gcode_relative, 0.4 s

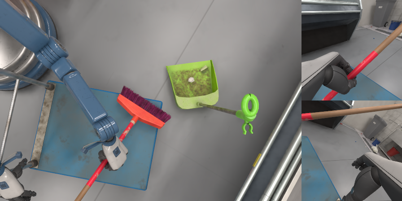R 824 124 411, 0 0 -100, 100 0 0, 136, tips 21 -15 175, 30 148 177, 6 149 178, -18 150 173, -40 147 146. L 842 486 390, 14 -52 -84, -87 -47 15, 0, tips 22 -56 175, 29 -75 177, 6 -71 174, -17 -79 171, -39 -79 154. Camera 697 758 1619, -7 2 -100, 25 97 0

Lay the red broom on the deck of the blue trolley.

T2 G91 G1 X0.8 Y-44.8 Z-76.8 A8.6 B7.6 C-3.6 S0.0
